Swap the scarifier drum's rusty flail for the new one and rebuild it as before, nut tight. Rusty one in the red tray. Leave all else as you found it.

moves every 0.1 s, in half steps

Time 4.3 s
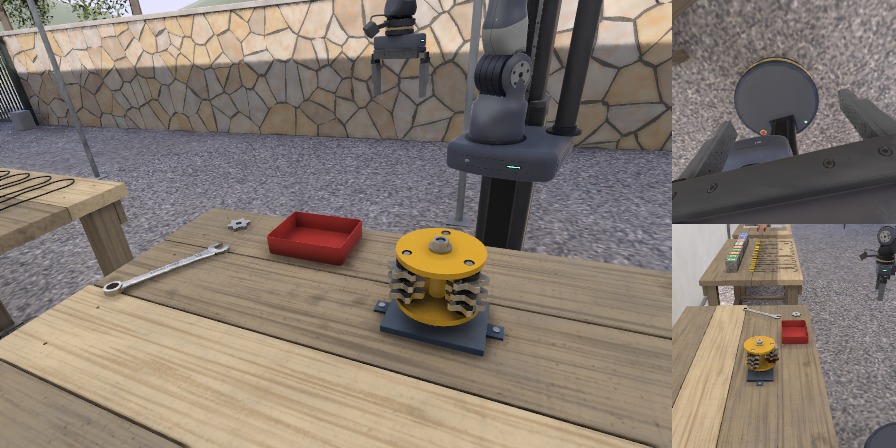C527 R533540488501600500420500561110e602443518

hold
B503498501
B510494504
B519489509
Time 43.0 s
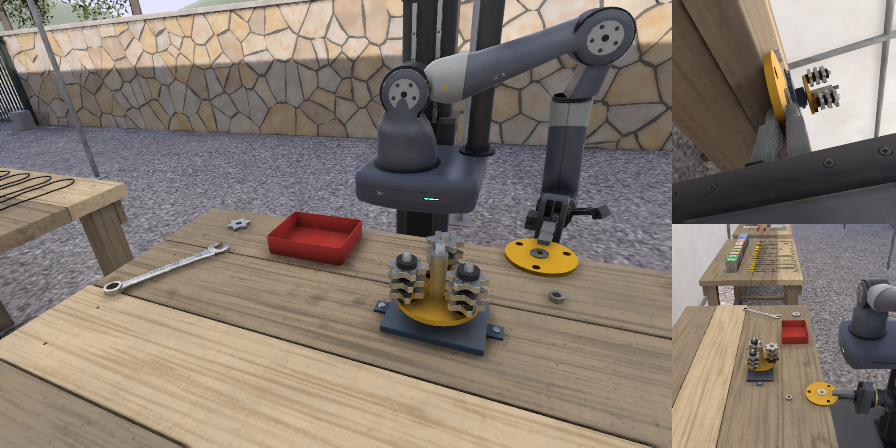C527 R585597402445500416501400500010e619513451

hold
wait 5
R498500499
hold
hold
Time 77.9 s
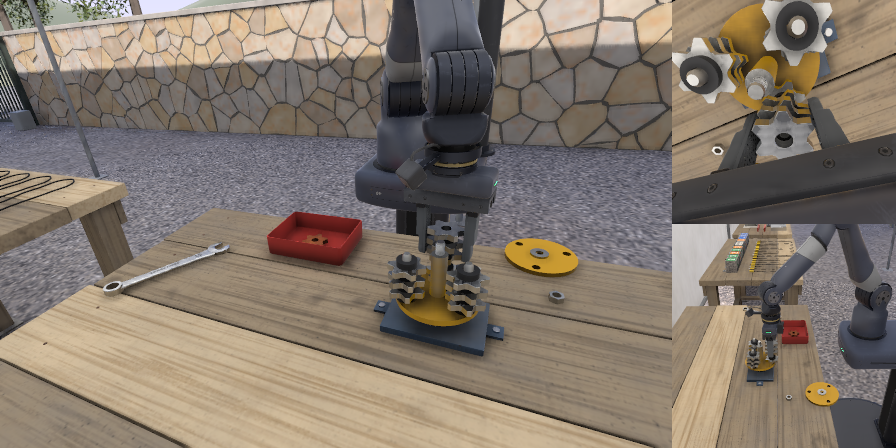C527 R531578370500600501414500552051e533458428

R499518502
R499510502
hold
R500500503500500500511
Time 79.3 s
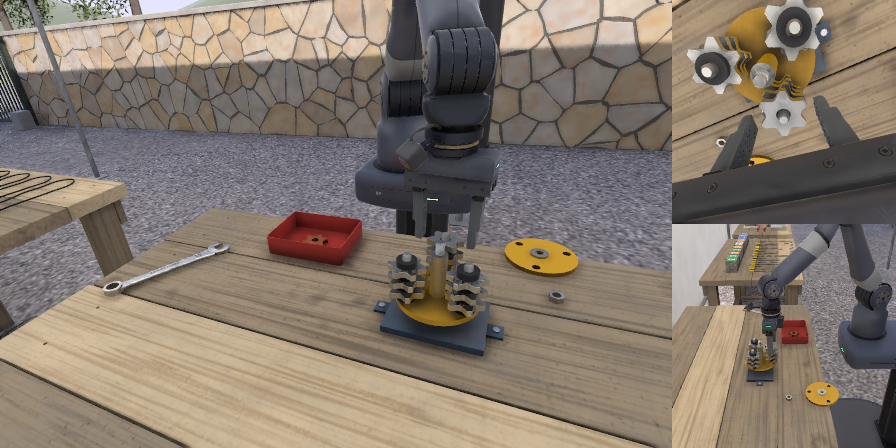C527 R531569370500600501414499552062e533455433

R522444524519484512463
R542470543527476521500
R560490559532468527500
R573502569533464536500
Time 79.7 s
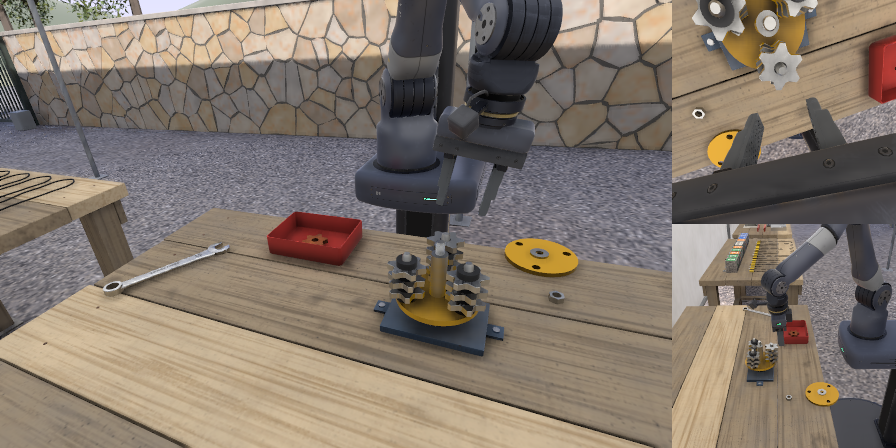C527 R540562378484597517408478534044e540454435

R576506572528462542500
R576508569523460546500
R575508566517458546500
R573508562509458547500
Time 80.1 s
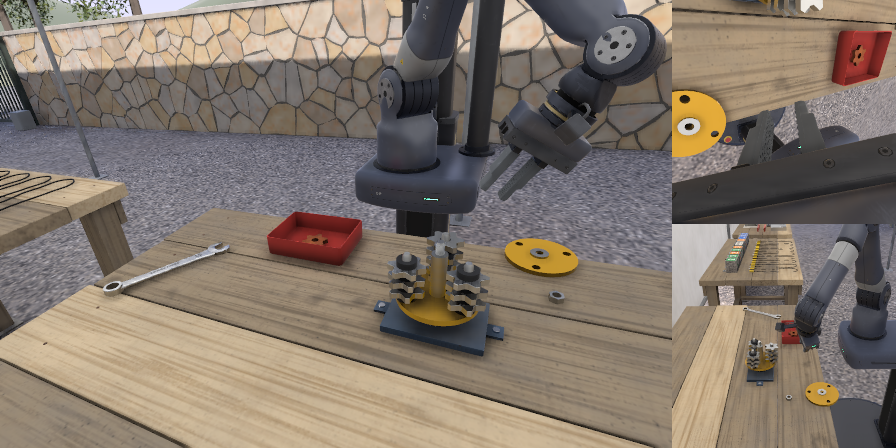C527 R556563393446581522417445500025e558458435

R571508558503458548500
R569514554497458546500
R570522550491456544500
R567530544486454540500
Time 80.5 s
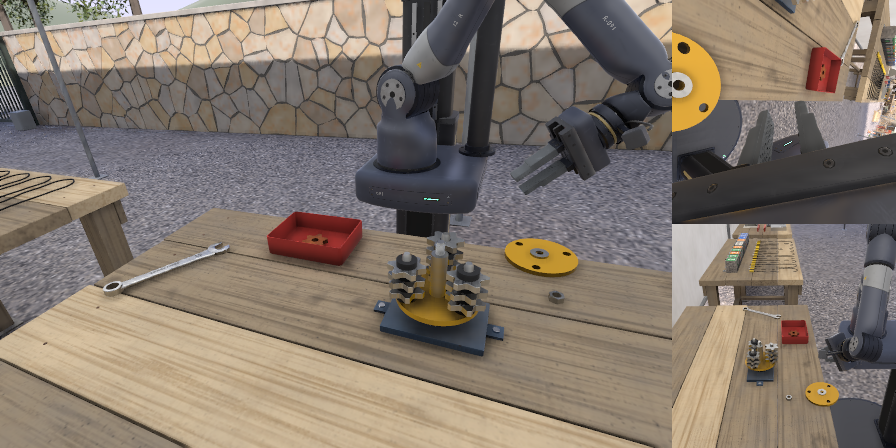C527 R571566404418557498445419479025e580466439

R565540540483452538500
R557550534480450532500
R550558526477450530500
R542566518475450526500
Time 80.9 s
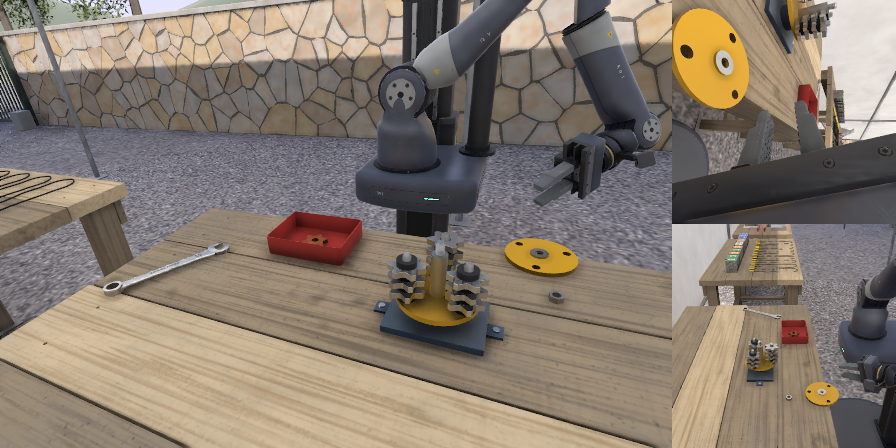C527 R585576412414530459477405478025e603481449

R535572510473448522500
R528576506472446519500
R520572500475448513500
R512558497481458508500
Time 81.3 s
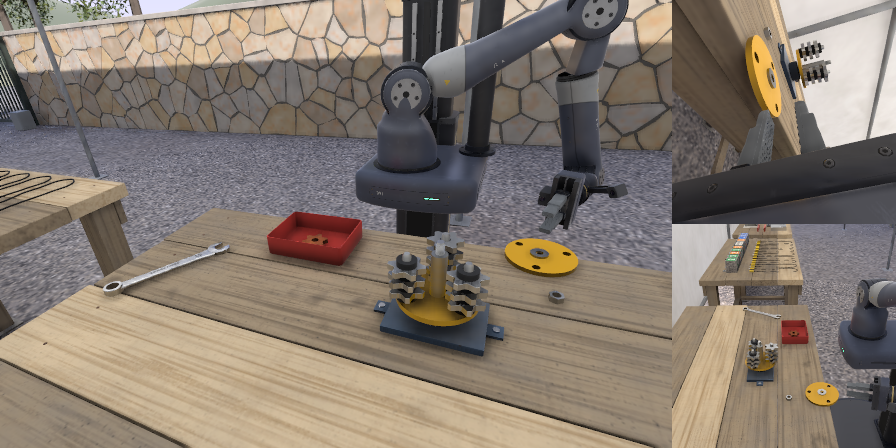C527 R591592413435506424497400494025e619505459

R505536496489474504500
R501518498493486502500
R500506500
hold
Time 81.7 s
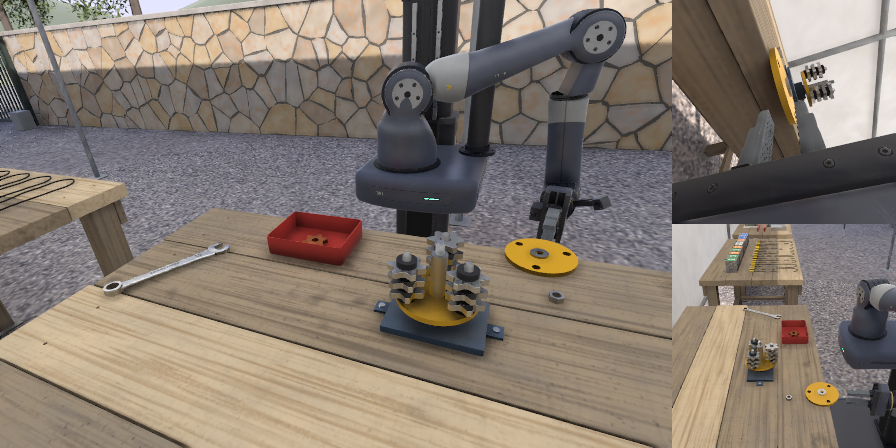C527 R592597413445500416500400500025e622513462

hold
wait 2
R496498499
R497498498
hold
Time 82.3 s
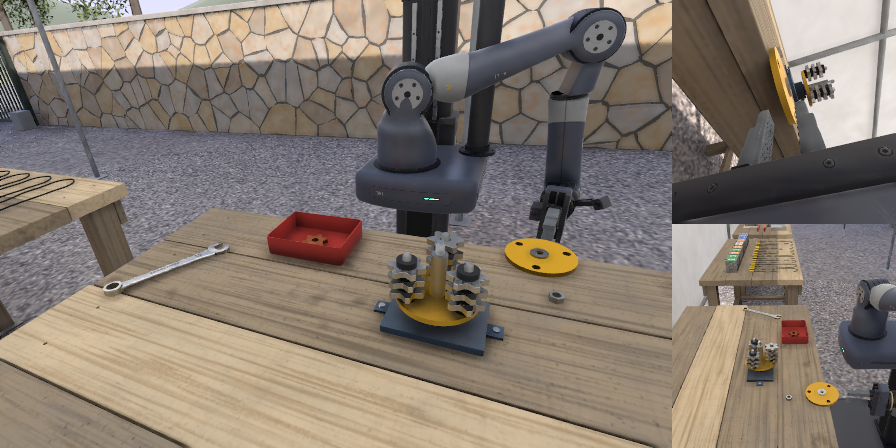C527 R592597413445500417500400500025e622513462

hold
hold
R487498485
R475498468
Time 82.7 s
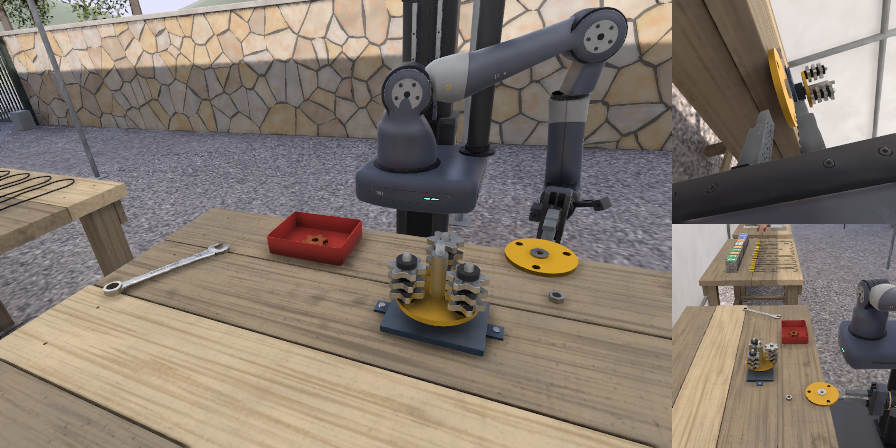C527 R591597410445500417500400500025e622513460

R471498459
R474498462
R479498471
R485498481
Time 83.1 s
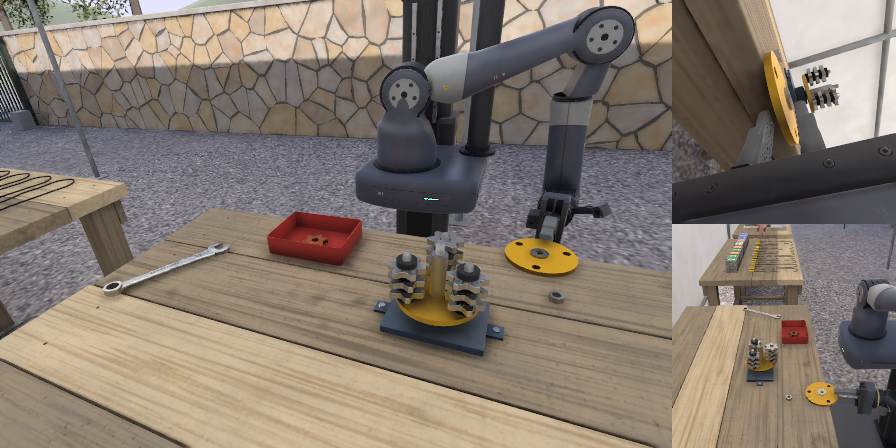C527 R586597403445500417500400500025e620512452

hold
hold
hold
R497500500500500500475
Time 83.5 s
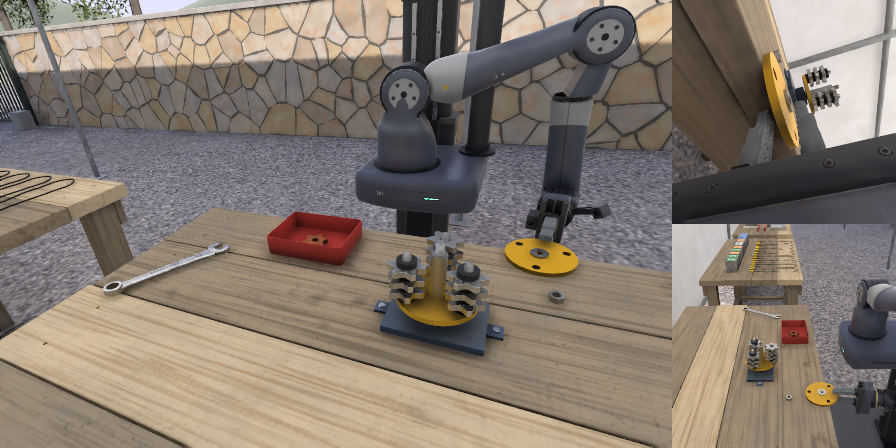C527 R586597402445500417500400500025e619512451

hold
hold
hold
hold
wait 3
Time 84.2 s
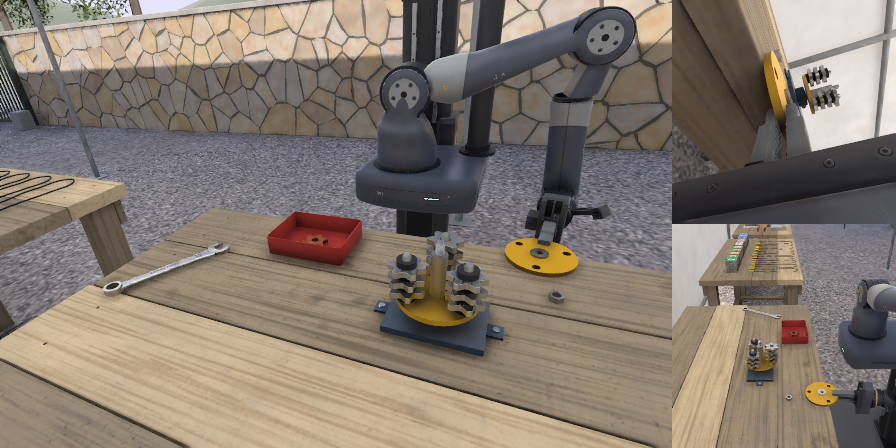C527 R585597402445500417500400500008e619512451

R498480499
R497458500500504500500
R490434497499512502500
R482418491497520500500
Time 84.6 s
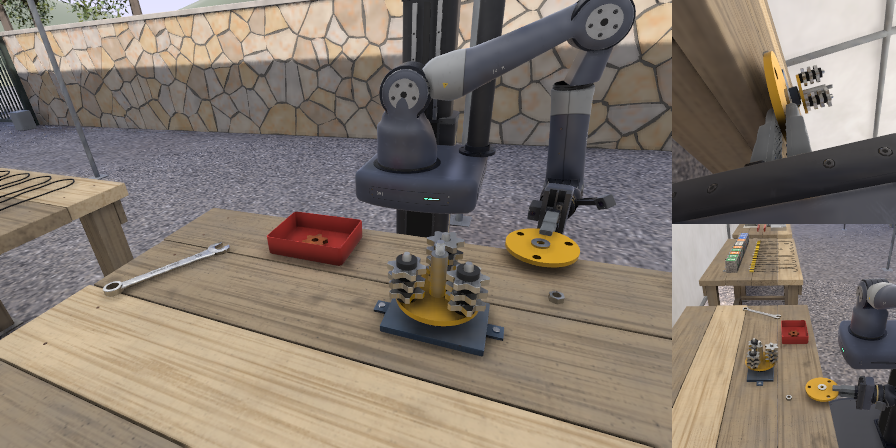C527 R585590402442502419500400498008e617504450

R468410480497526500500
R456414468498528503500
R442420455498532503500
R431428446498532503500
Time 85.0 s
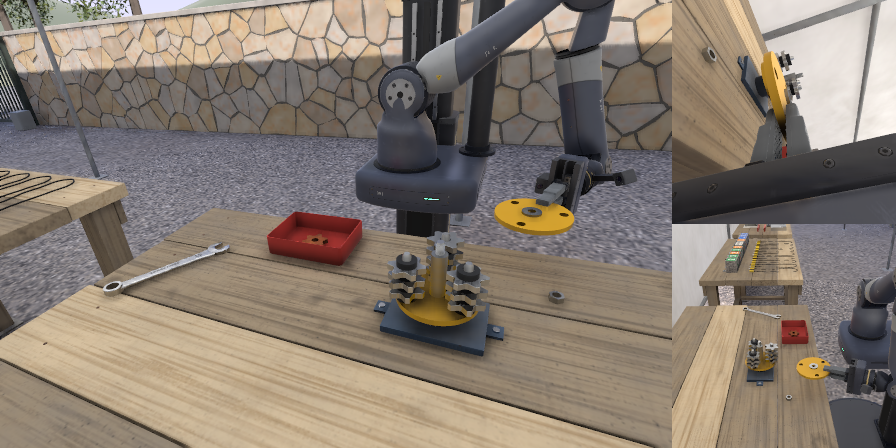C527 R576572395425502433499400498008e605488442

R421438436498532503500
R416448429498534503500
R412456427499536502500
R411458426499534502500
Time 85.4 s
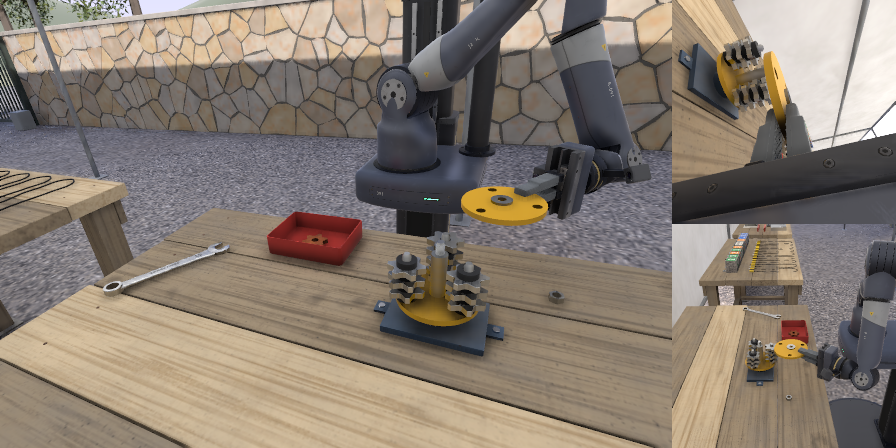C527 R558561380411502455499400498008e589481427

R412462427498532503500
R414466428498534503500
R424482435498530503500
R438498447498524503500
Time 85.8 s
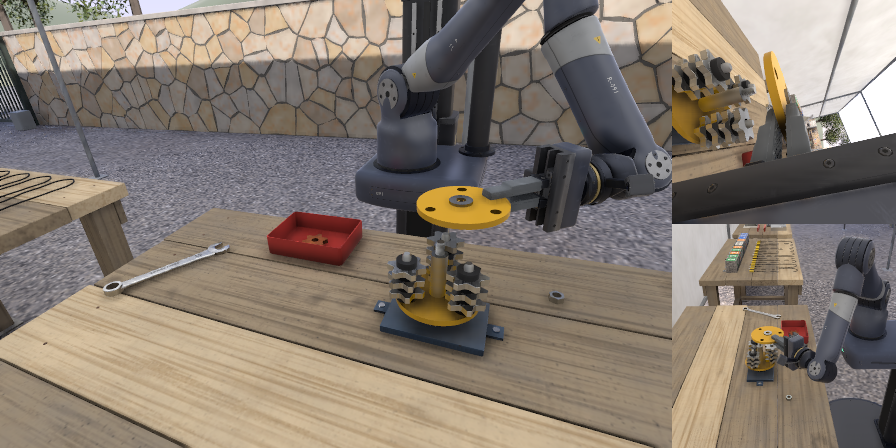C527 R540555365402502478499400499008e574482415

R463518466500518503500
R481530482500514503500
R494526495
R497512500
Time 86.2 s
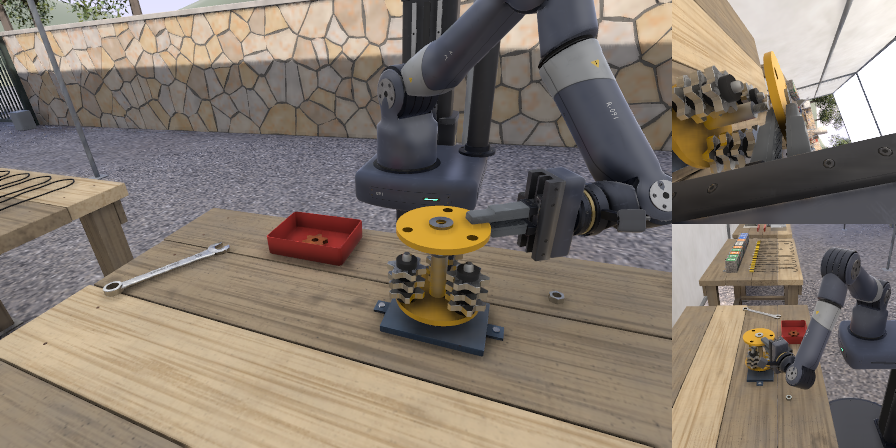C527 R535560360401501489499400499008e571489408

R500502503499500502500
hold
R499496502499500504500
hold
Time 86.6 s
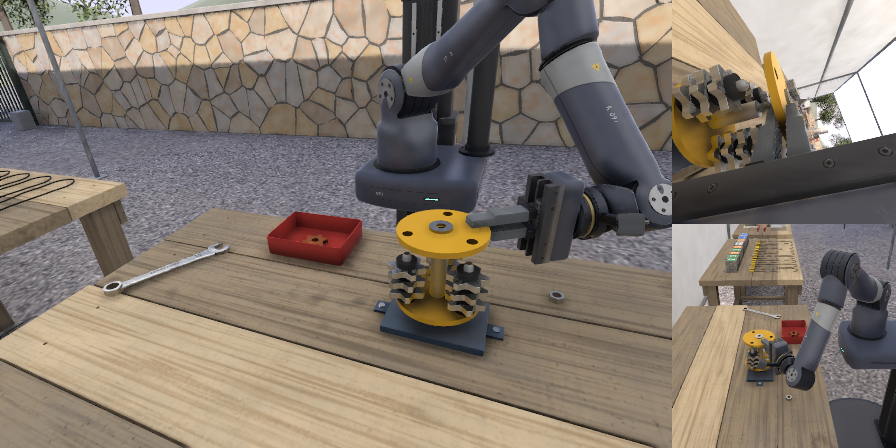C527 R535561360401501489499400499008e572490407

R499496502499500504500
R500498503
R499500504
R499504504
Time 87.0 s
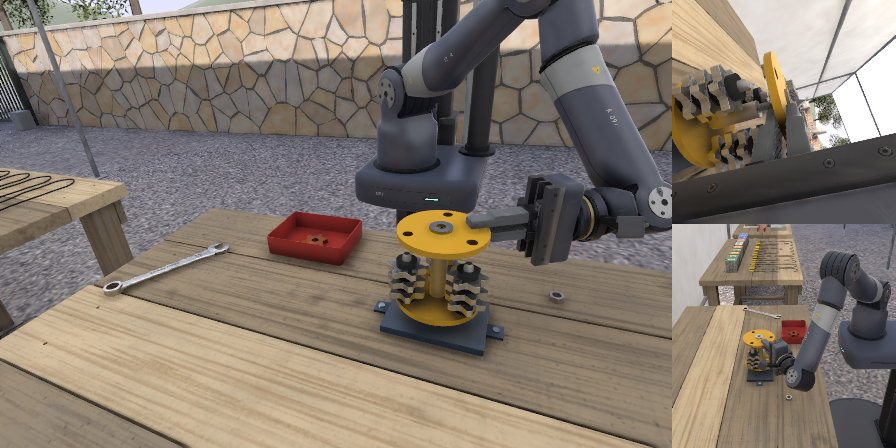C527 R535561360401500489500400499008e572490407

R499506504499502504500
R499506504
R499506504
R499506502
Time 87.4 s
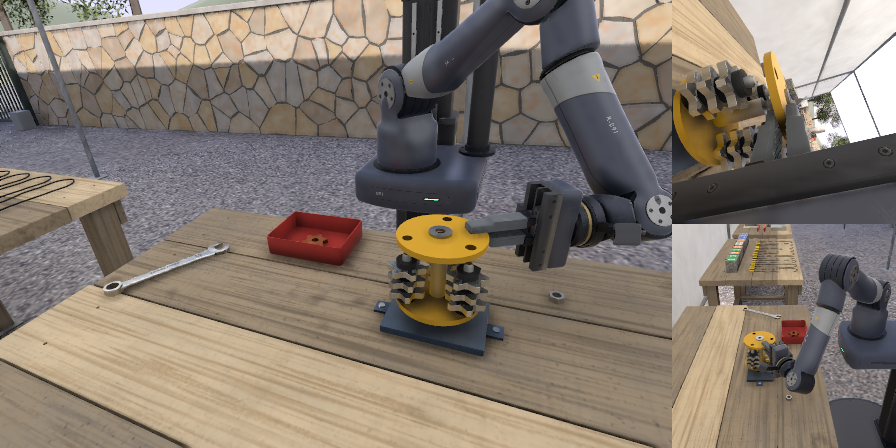C527 R535564360401499490501400499008e572492406

R499506502
R499506502
R500506503
R500506503
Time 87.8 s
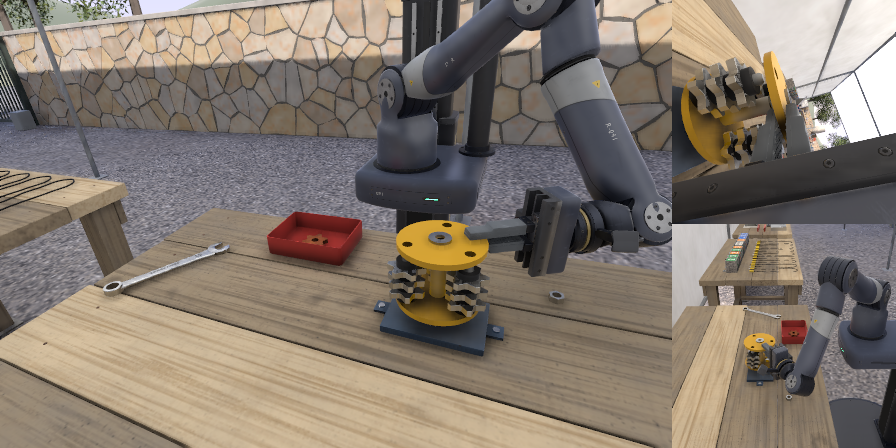C527 R535566360401499490501400499008e573494405

R498506503
R498506503
R499506502
R500506503
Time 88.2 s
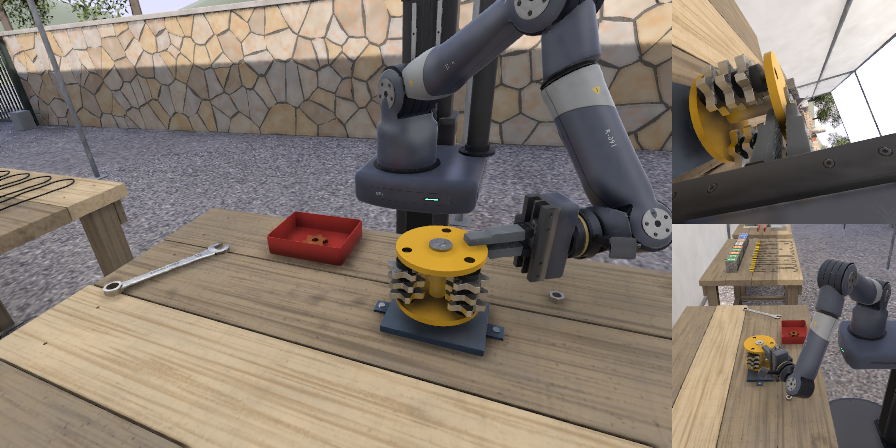C527 R535568360401499490501400500008e573496405

hold
hold
R499498502500500500518
hold
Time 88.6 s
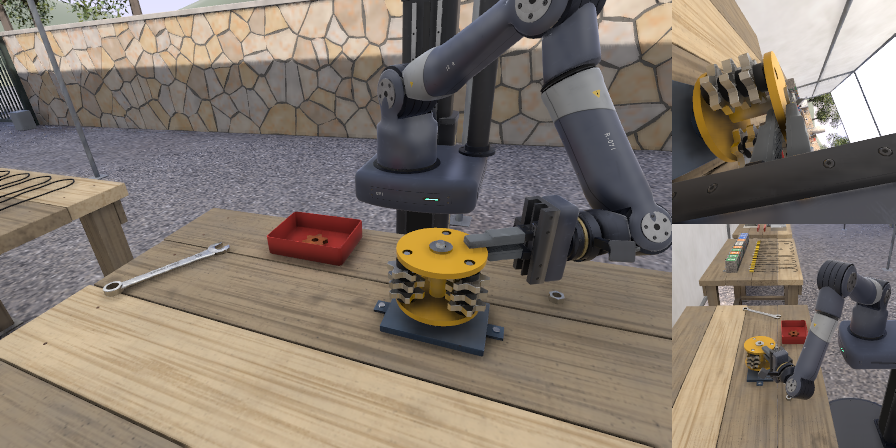C527 R535569360401499490501400500010e573496404

hold
R498500503500500500500
R502500504500500500474
R518500504
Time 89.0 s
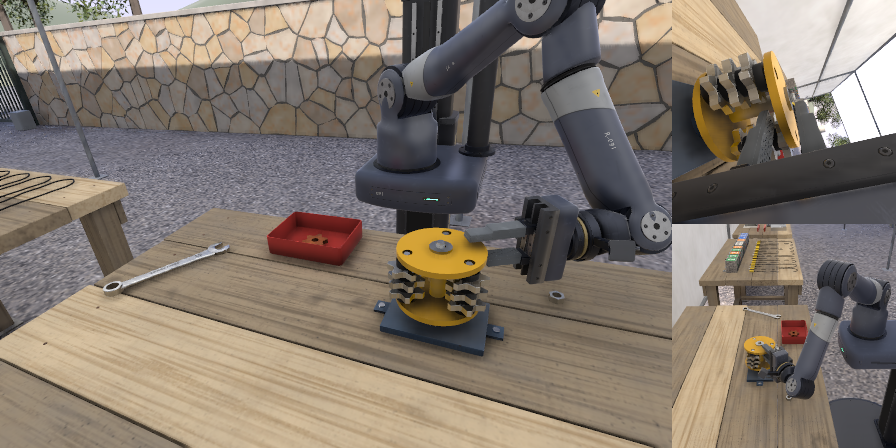C527 R535569360401499490501400499024e573496405

R535500504501500498500
R542502508507504491511
R542504508518506481532
R544508509531508471500
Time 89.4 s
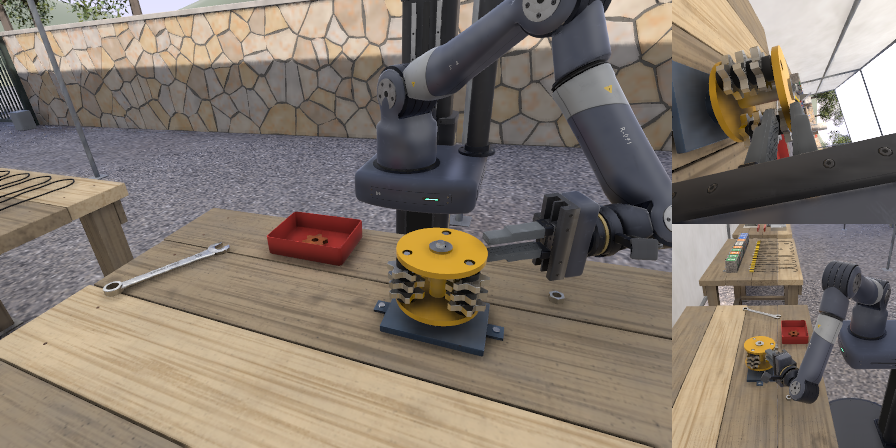C527 R543570361400506492494400493020e577496407

R530512511538510461500
R525516510538510454500
R528520509538506451500
R528520509534502450500
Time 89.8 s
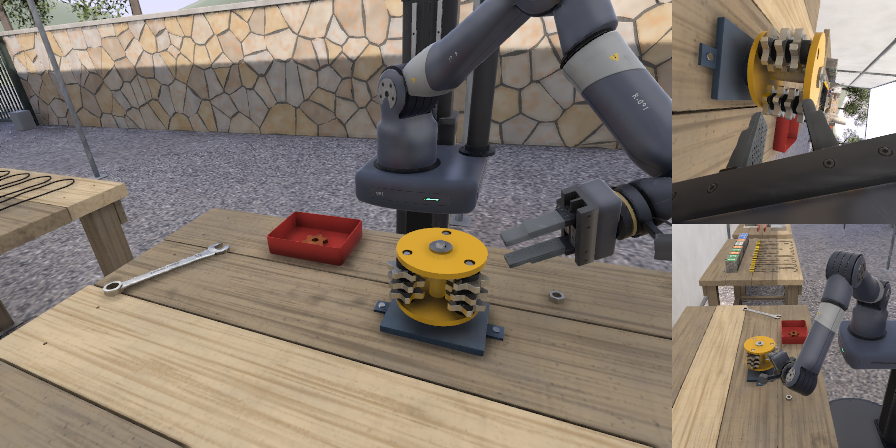C527 R550573363407538505463413467040e575489410

R530522511532500446500
R530522511527498445500
R531524509523494444500
R534524509518490441500
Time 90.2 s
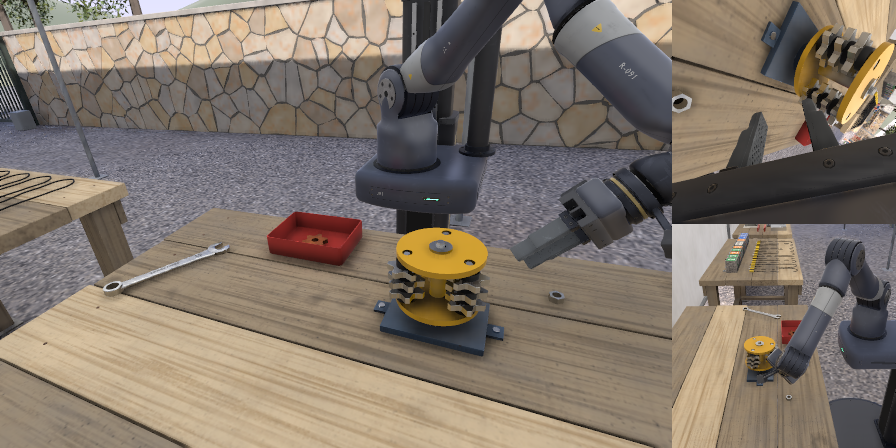C527 R557578365429569515435443450040e569481412

R537524508514488440500
R535524507505488441500
R539526505499486439500
R539522505491484443500
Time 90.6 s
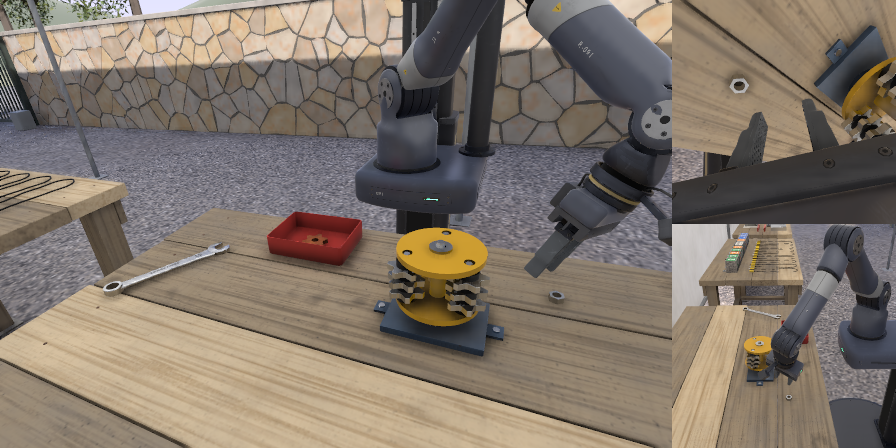C527 R566584366464592515422480440040e561473416

R539520502486484446500
R533518503484486452500
R524512501484488465500
R514506501489494479500
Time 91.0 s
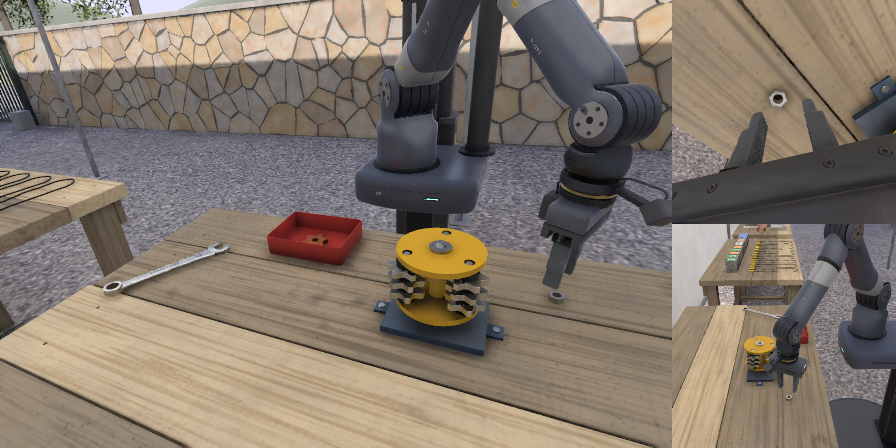C527 R573588367497600502426499433040e555467420

hold
hold
hold
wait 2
R502498504
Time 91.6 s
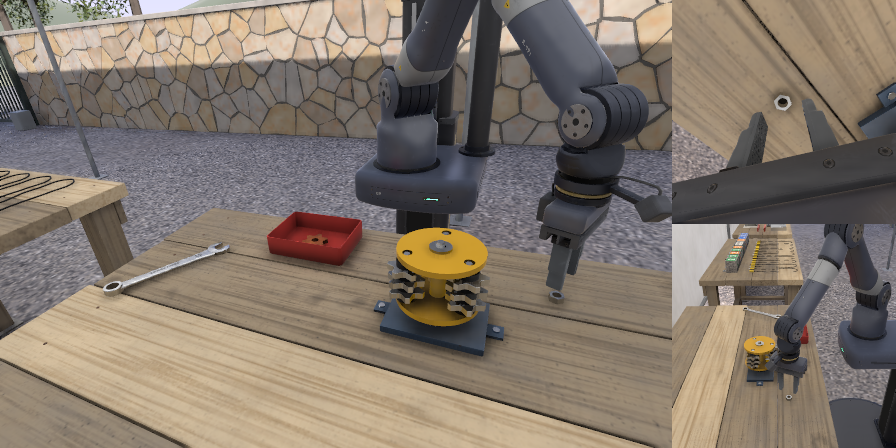C527 R574589367500600501426501433040e555467420

hold
hold
hold
R498516503
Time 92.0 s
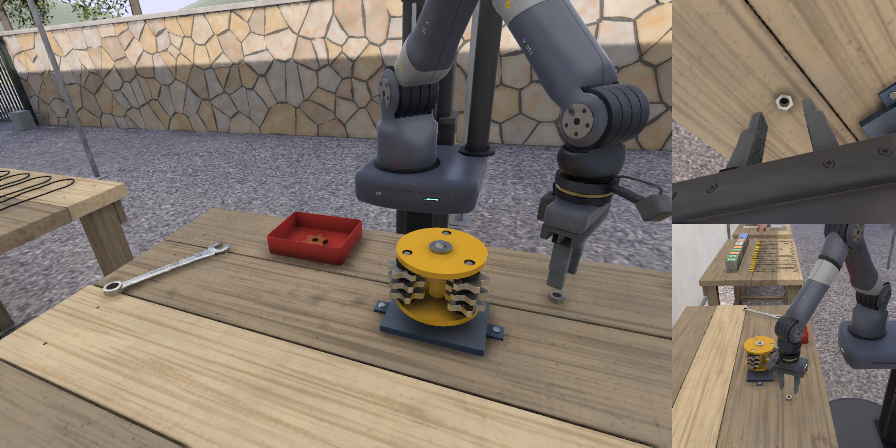C527 R574589367500600501426500433040e555467420

R498534503500500500490
R498540503
R499532502
R499524502
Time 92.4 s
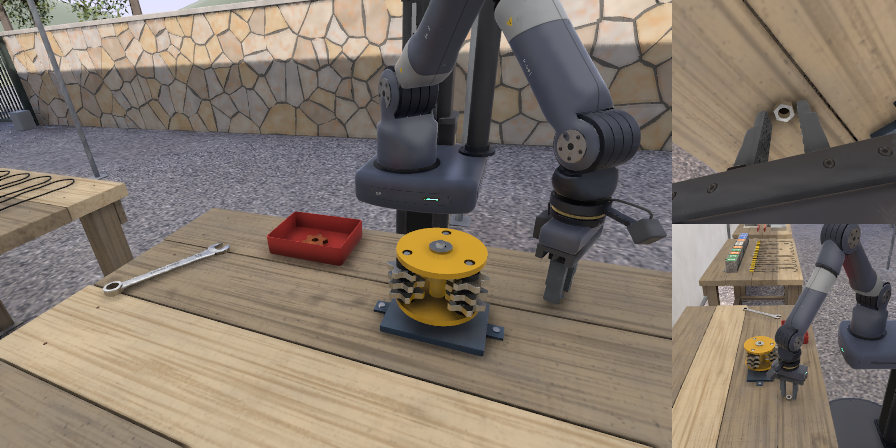C527 R574597367500600501426501433030e556471416

R499514502
R499504502
hold
R499498502500500500479
hold
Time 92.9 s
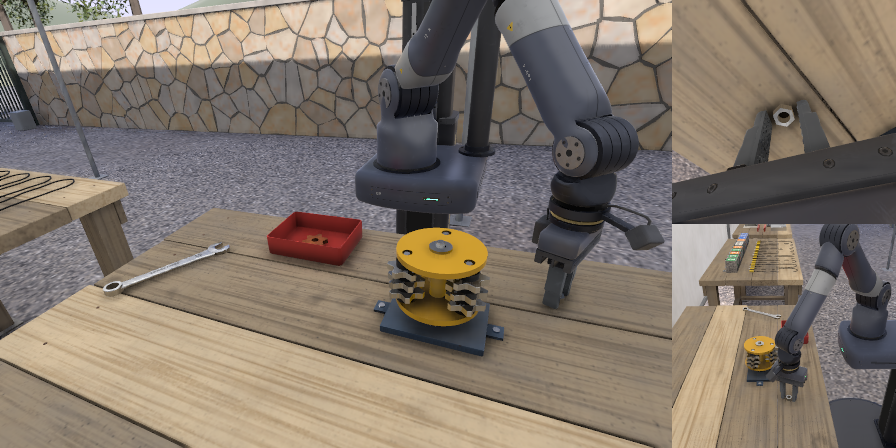C527 R574598367500600501426501433030e557472415

hold
hold
hold
hold
R499482502498492499500
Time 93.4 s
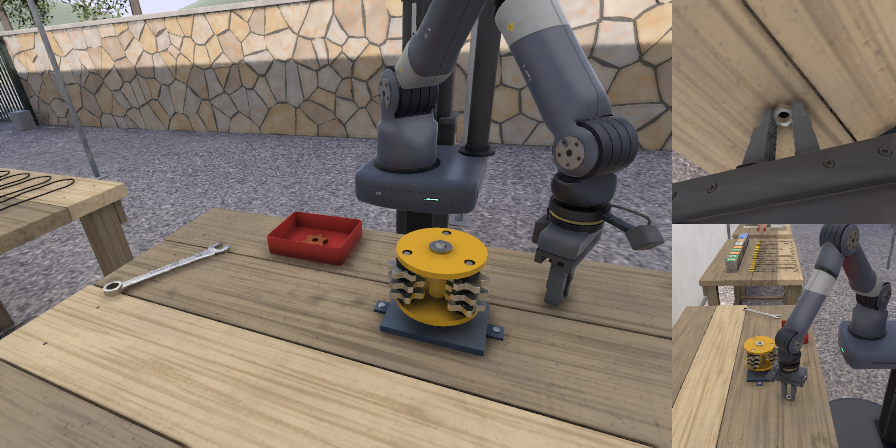C527 R574598367500600501426501433018e557472415

R497462500498480499500
R493442502500462500500
R489430501500446500500
R480426500500438500500
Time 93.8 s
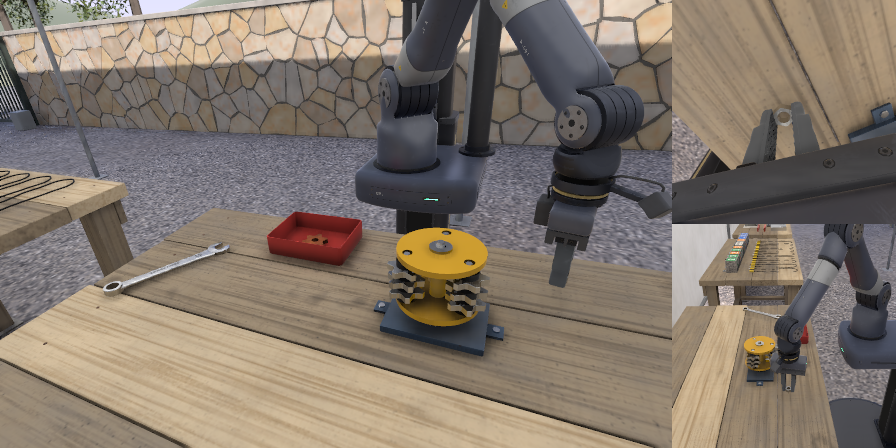C527 R572587367500600500447501415018e554466421

R471430498500436500500
R461436495500436500500
R455440493499436502500
R448446492499436502500
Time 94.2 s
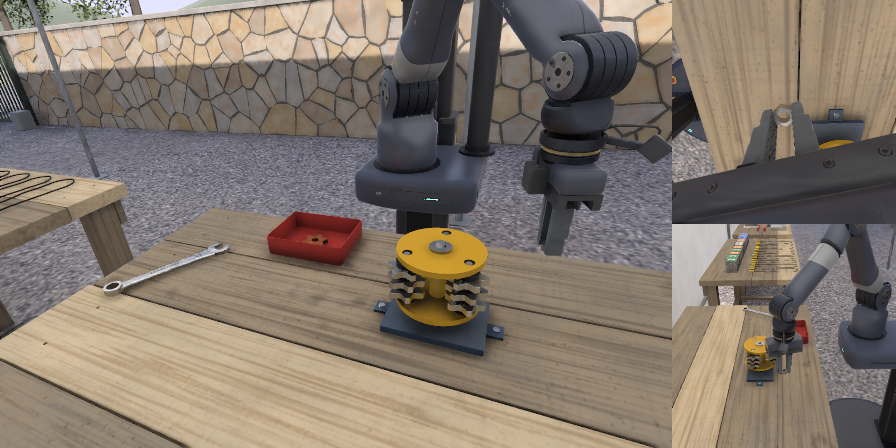C527 R565573366500600500492500400018e548459428

R442452493500436500500
R438460492500436500500
R433464491500436500500
R431470492500436500500
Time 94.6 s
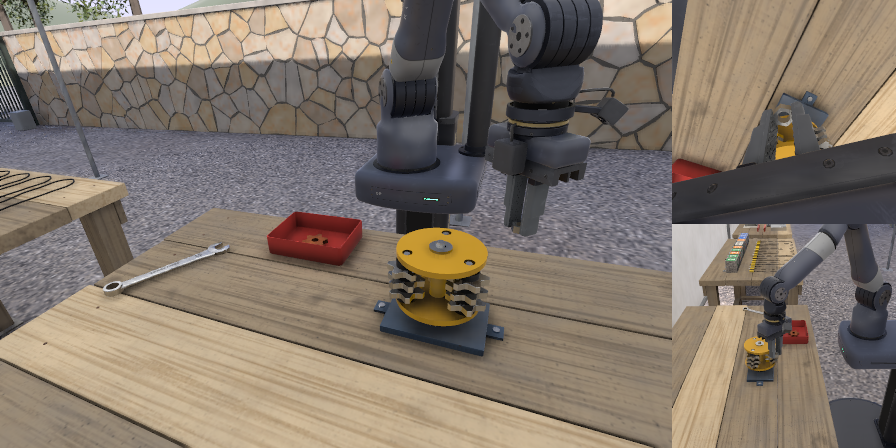C527 R552564364501600501539500408018e542456432

R429472490499436502500
R428472492499434502500
R428474492500434500500
R431480492500438500500
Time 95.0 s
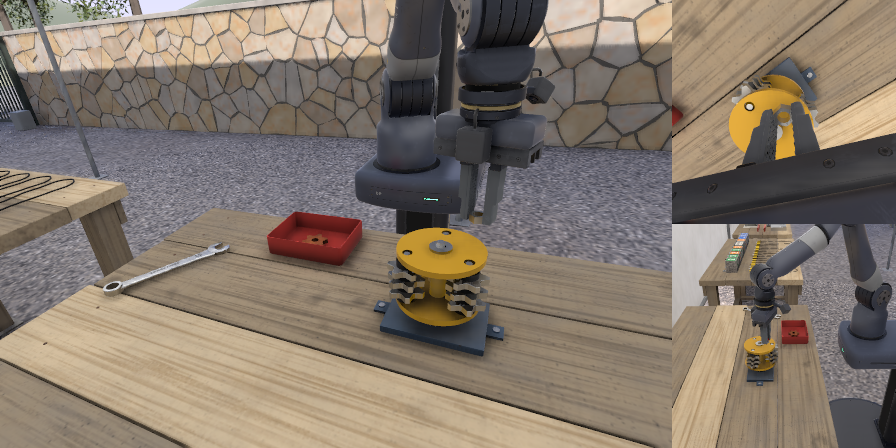C527 R537558361501600501577500436018e535455433

R436486491499442502500
R455504496499454502500
R474516498500466500500
R492514501500482500500
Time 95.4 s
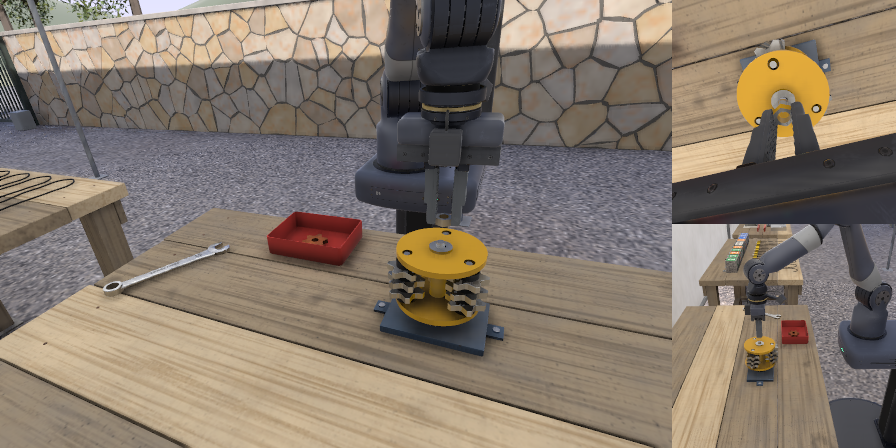C527 R527559360500600501594500467018e532456431

hold
hold
R499498502
R499502502
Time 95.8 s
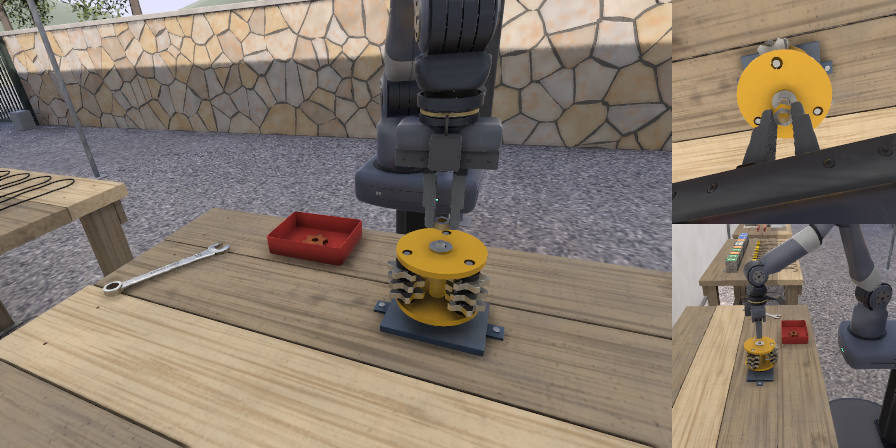C527 R527559360500600501595500469018e531456431

R499512502
R499522502
R499524502
R500520503
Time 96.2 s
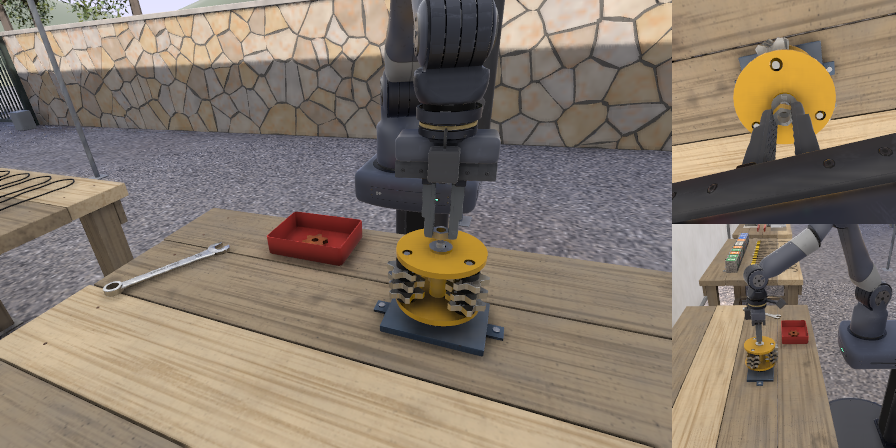C527 R527563359500600501595500469018e531457429

R500514503
R500508503
hold
hold
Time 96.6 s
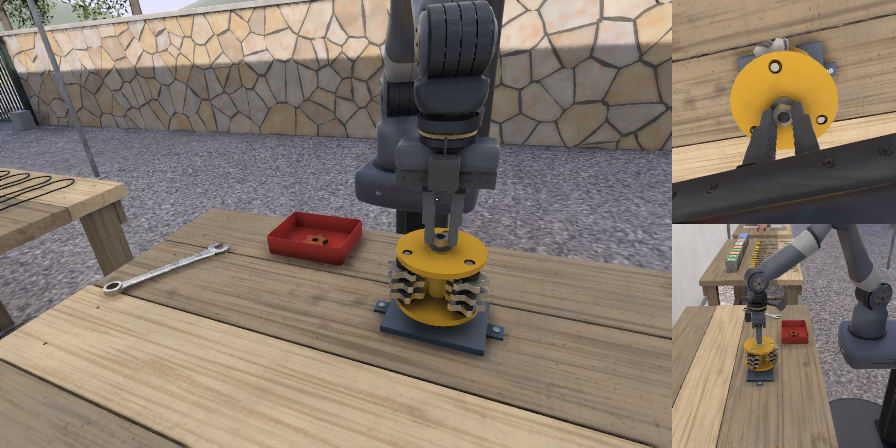C527 R527565359500600500595500469018e531458428

R499504502500546500500
R499504502500592500500
R499504502500610500500
R499504502500612500500
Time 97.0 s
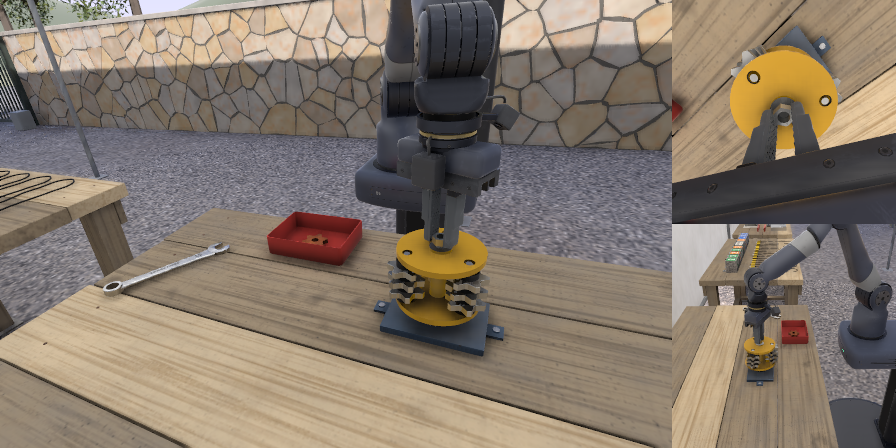C527 R527565359500600500559500419018e531458428

R499504502500612500500
R499504502500614500500
R499504502500614500500
R499504502500612500500
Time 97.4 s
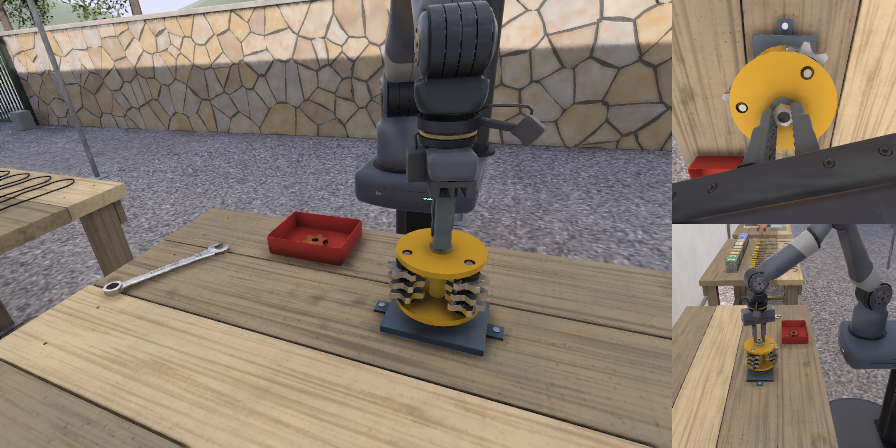C527 R527565360500600500479500402018e531458428

R500504500500612500500
R500504500500612500500
R500504500500614500500
R500504500500612500500
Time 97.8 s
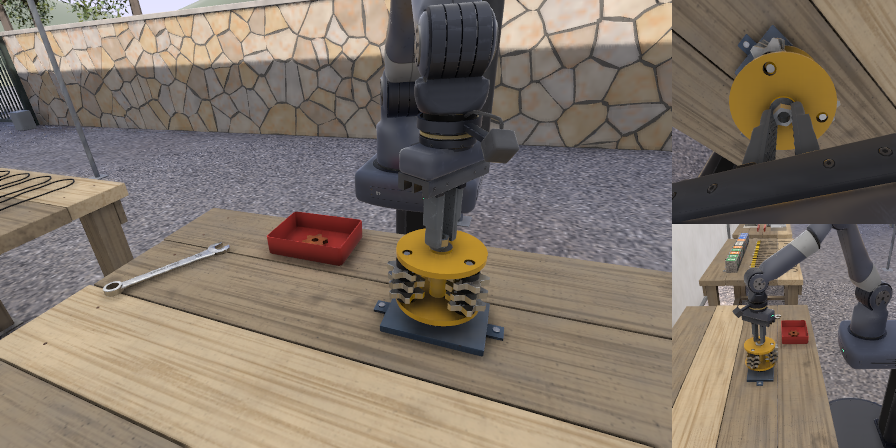C527 R527565360500600501414500449018e531458428

R500502500500612500500
R500502500500612500500
R500502500498614499500
R500502500498614499500
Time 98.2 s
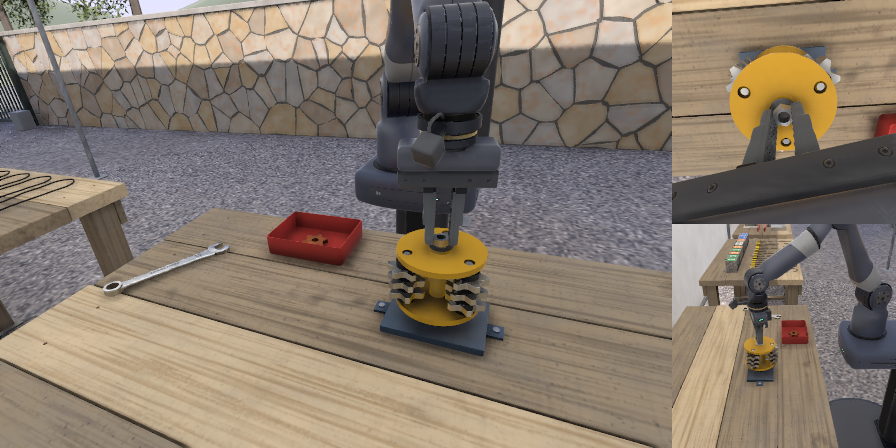C527 R527565360500600501404500529018e531458428

R499502502500612500500
R497502500500612500500
R497502500500614500500
R497502500500612500500
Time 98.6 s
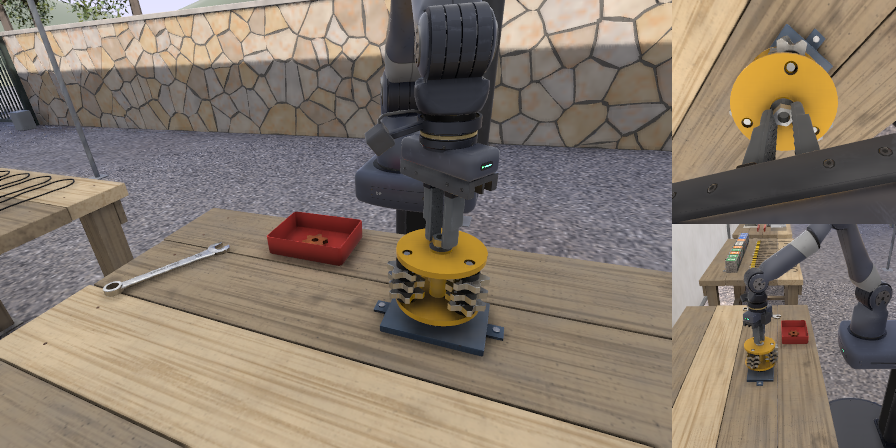C527 R527565360500600501457499590018e531458428

R499502502499612502500
R499502502499612502500
R499502502500612500500
R499502502500612500500
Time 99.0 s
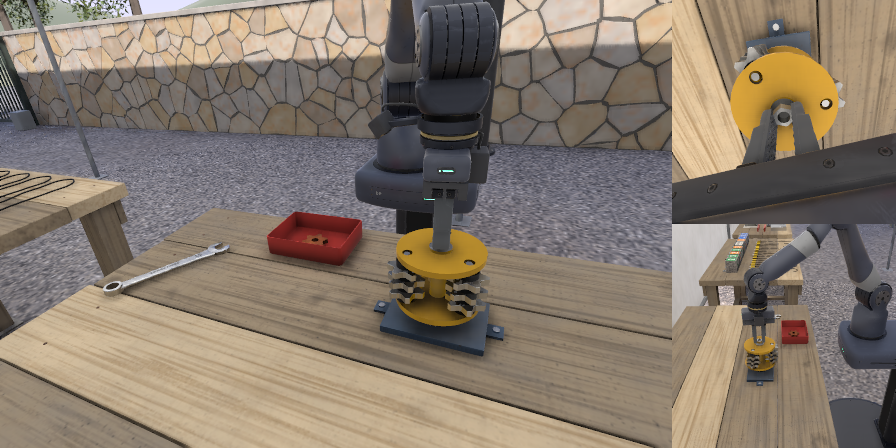C527 R527565359500600501536499593018e531458428

R499502502500614500500
R499502502500614500500
R499502502500612500500
R499502502500606500500
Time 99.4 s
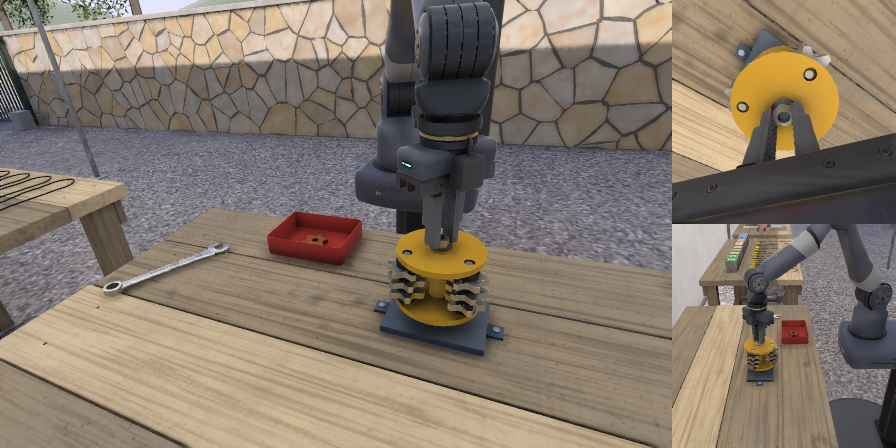C527 R527566359500600501593500536018e531458428

R499502502500564500500
R499502502500526500500
hold
hold
R499498502
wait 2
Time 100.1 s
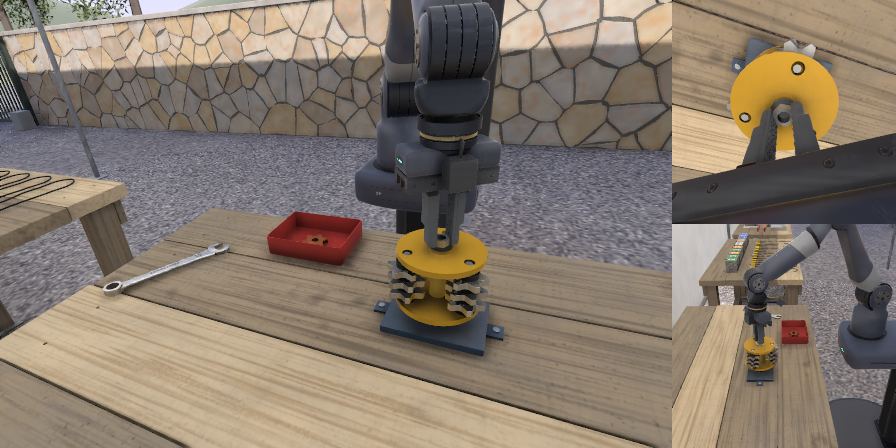C527 R527566359500600501599500517018e531458428

hold
R499500502500498500510
R499502502500496500509
hold
R500500503500490500500
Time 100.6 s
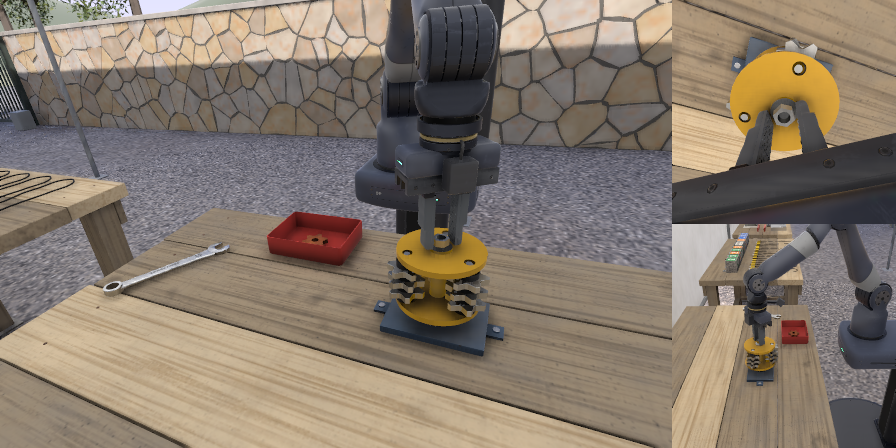C527 R527566359500600501598500519027e531458428

R500500503500454500500
R499498502500416500500
R499498502500396500500
R499498502498392499500
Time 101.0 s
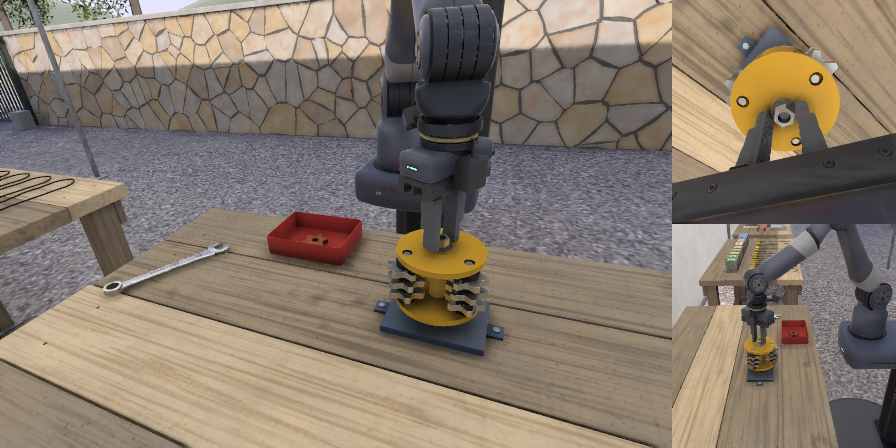C527 R527566359500600501575500566027e531458428

R500500503498392499500
R498500503500392500500
R499498502500394500500
R499498502500394500500
